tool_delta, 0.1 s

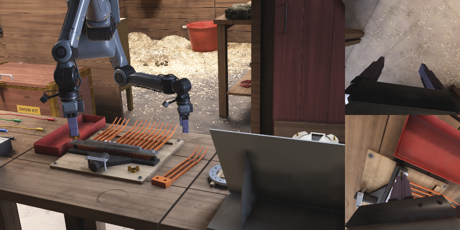R -388 624 1547, 0 100 0, -18 0 98, 3. L 8 862 2124, 0 100 0, -11 0 99, 94. Base. Camera 1561, -2 35 94, 100 6 0

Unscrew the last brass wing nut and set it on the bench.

R500500490500500500497 L500500500 B500500500
